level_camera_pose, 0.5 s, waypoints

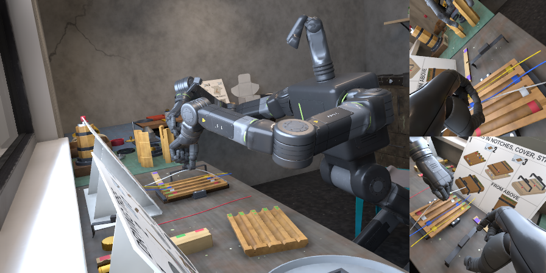R -100 238 1354, 28 91 -32, -75 0 -66, 35, tips 15 12 124, 15 81 125, 6 43 74, -10 40 66, -21 39 59. L -88 316 1130, -10 99 -4, 44 0 -90, 0, tips 17 -40 107, 19 -51 108, 7 -44 64, -10 -42 57, -22 -41 52. Base. Camera 390, -2 18 98, 99 12 0
R475559589528591468425500434035t500500500i500500500m500500500r500500500l500500500 L478579532490599496544500410000t500500500i500500500m500500500r500500500l500500500 B500500500

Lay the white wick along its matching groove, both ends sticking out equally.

L479588533496600498544500410000t500495497i501505497
